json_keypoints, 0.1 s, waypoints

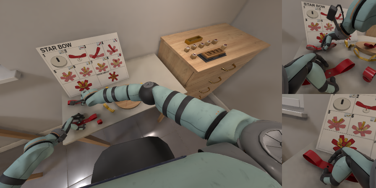R 491 269 12, -7 56 -82, 99 12 0, 11, tips 15 22 91, 15 54 92, 5 37 58. L 356 244 0, 15 -69 -71, -98 -21 0, 21, tips 14 -16 91, 14 -62 92, 5 -37 62. Base. Camera 130 -15 554, 52 -15 -84, -23 -97 3
{"right": {"points": [499.0, 200.9, 110.5, 475.9, 266.8, 11.7, 506.3, 270.6, 11.8], "thumb": [15.0, 22.3, 90.8], "index": [14.5, 54.3, 91.7], "middle": [5.0, 36.8, 58.3]}, "left": {"points": [338.2, 326.9, 84.9, 336.2, 239.7, 0.0, 375.8, 248.1, 0.1], "thumb": [13.6, -16.2, 90.7], "index": [13.6, -61.9, 91.6], "middle": [5.2, -36.8, 62.1]}, "base": [0.0, 0.0, 0.000]}

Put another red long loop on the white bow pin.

{"right": {"points": [506.1, 157.9, 163.0, 476.6, 220.6, 64.5, 495.8, 226.3, 64.5], "thumb": [15.1, 27.2, 89.0], "index": [15.5, 48.2, 89.7], "middle": [5.0, 36.8, 55.3]}, "left": {"points": [338.4, 326.6, 83.2, 336.0, 240.0, -2.2, 375.6, 248.1, -2.0], "thumb": [11.8, -16.3, 90.7], "index": [12.9, -62.4, 92.1], "middle": [5.2, -36.8, 61.6]}, "base": [0.1, 0.0, 0.000]}
